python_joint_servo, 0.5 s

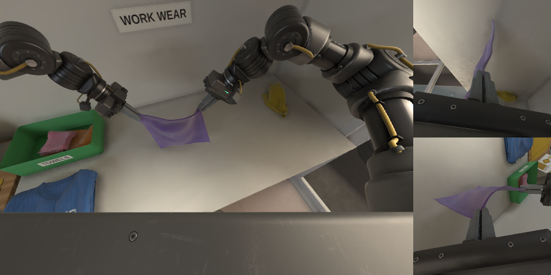R joints 90 24 -72 109 -67 9 168, 482 13 329, -2 64 -77, -18 75 63, 2. L joints 105 58 -100 114 -62 24 64, 480 261 282, 1 -51 -86, 100 1 0, 3. Torso joints 766. Base. Head 0 56. Camera 121 0 670, 56 0 -83, 0 -100 0
right.servo_j([1.563, 0.422, -1.261, 1.899, -1.165, 0.160, 2.931])
right.gripper.move(0.002)
left.servo_j([1.841, 1.005, -1.753, 1.981, -1.075, 0.424, 1.115])
left.gripper.move(0.003)
torso.move(0.766)
base.move(0.000, 0.000, 0.000)
head.move(-0.001, 0.977)

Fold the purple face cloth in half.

right.servo_j([1.543, 0.381, -1.273, 1.924, -1.152, 0.104, 2.959])
right.gripper.move(0.004)
left.servo_j([2.060, 0.939, -1.852, 1.995, -1.266, 0.465, 1.128])
left.gripper.move(0.000)
torso.move(0.762)
